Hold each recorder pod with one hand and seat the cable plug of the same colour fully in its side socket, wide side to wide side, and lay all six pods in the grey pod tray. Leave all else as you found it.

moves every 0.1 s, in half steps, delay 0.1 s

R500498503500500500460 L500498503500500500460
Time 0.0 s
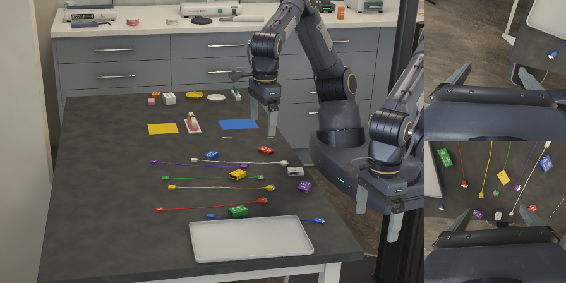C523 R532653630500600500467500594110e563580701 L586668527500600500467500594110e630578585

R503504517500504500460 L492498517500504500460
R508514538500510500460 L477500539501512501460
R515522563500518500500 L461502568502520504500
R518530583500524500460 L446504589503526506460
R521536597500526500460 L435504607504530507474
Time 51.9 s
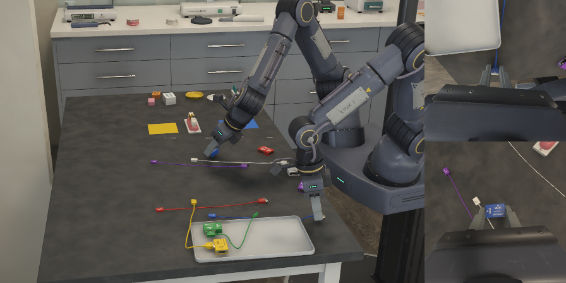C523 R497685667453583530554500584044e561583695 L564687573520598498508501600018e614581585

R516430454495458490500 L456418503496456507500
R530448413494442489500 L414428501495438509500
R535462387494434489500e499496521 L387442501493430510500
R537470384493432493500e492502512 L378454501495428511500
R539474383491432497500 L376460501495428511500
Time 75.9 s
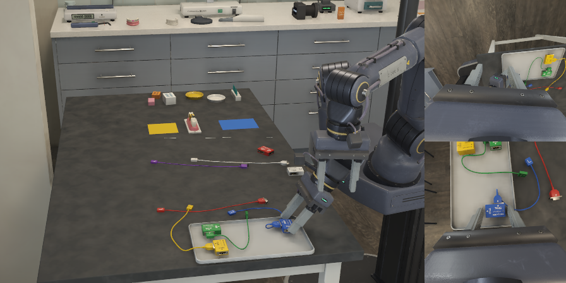C523 R543690563442581491486501599055e584621644 L564649533500600500400500504058e621578586

hold
R502482504
R502464504500500500476
R499442513
R494428527e488452524
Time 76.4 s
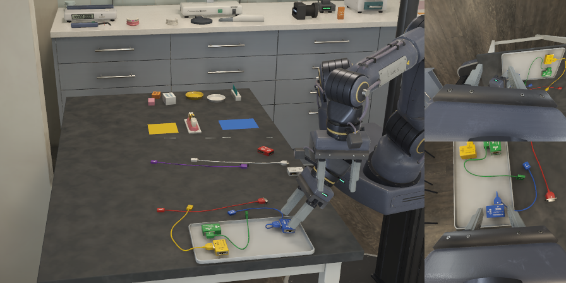C523 R543684564442581491486500599055e584618645 L564649533500600500400500504058e621578586

R483434559e476420549
R475456591e471404569 L502498504
R471470613e473404581 L498502526499502501500
R467472623e476410590 L497508552496506504500
R469474624e480424591 L493512584492512506500
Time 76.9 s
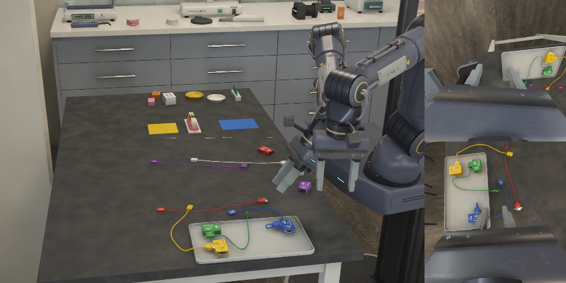C523 R537672587442581491485501599031e578593665 L563650538499600499400499506058e624577588

R469474624e483432591 L489516608489516509500
R467476623e486442594 L487520625489516509500
R466476624e489448597 L487522633488518510500
R467478623e493456598 L487524633488518510500
R468476621e497462599 L487522631489518509500
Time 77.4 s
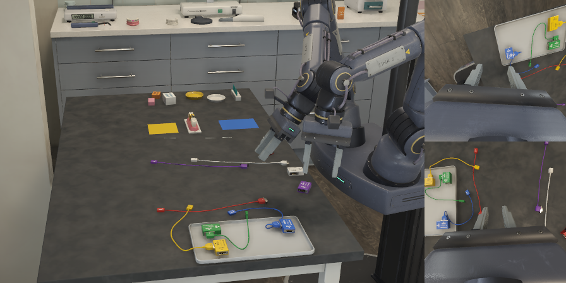C523 R528666619442581490485501599031e575578691 L560656570489599489403492522058e638573596

R466478624 L487524633487518507500
R467478623 L487524633487518507500
R467478620 L487522633487518507500
R467478623 L486522635485518508500
R468478621 L486524632485516508500
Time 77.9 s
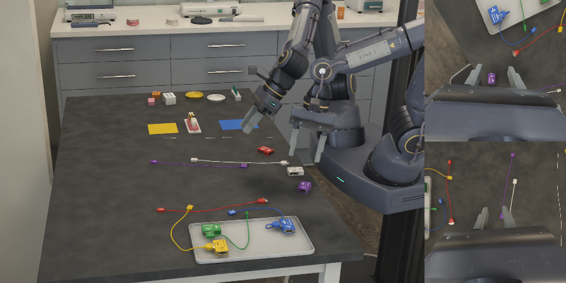C523 R519660652442581491485501599031e578571719 L556663605480596479409490539058e635572598

R467478623 L487526633486518506500
R468478621 L487526633486518506500
R468478621 L486524632486516506500
R467478620 L486524632486516506500e403508568
R467478620 L487524631485516505500e405514584
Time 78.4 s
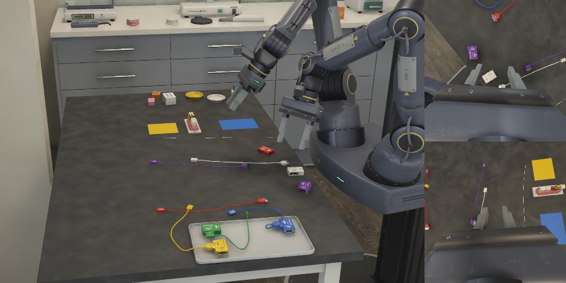C523 R510654684442581491485501599031e589572743 L552670641471591469416492554058e612572611

R470478617 L487526633485516505500e413522602
R472480611 L487526633485516505500e426528614
R476482593 L487524625485516505500e440534614
R480484574 L487524614485516505500
R486488553 L487524587487512505500
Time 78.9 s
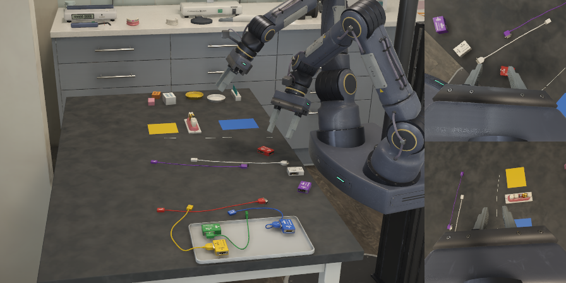C523 R502650711443581491486501599031e599574753 L548677675462584461425498567058e593580640

R491492536 L486522556492508503500
R496494516 L486516520496506502500
L489512498
L493506490
L495504490
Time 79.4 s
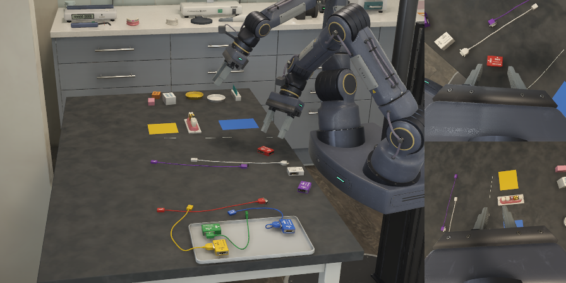C523 R501649716442581491486501599031e601574754 L545681681460582459428500570058e590584648

L498504493
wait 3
R503498500
hold
L503498497
hold
L503500497
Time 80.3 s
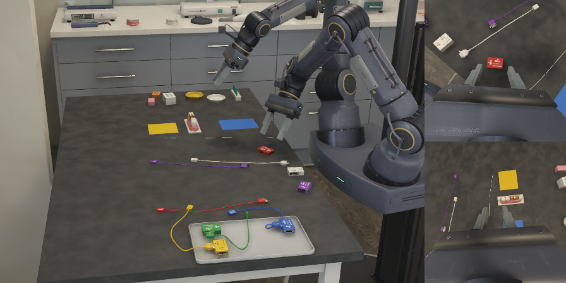C523 R501649716442581491486501599031e601574754 L545682680460582459428500570058e590584648

hold
hold
L497510494500498500497
L493522490
L488534486
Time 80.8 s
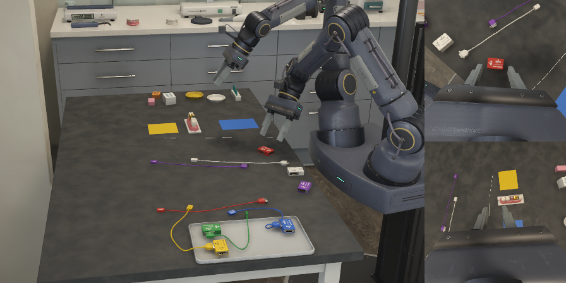C523 R501649716442581491486501599031e601574754 L544684679460582458428500569058e588585648

L490538485
L491532486
L495522490
L497514494
L498508496
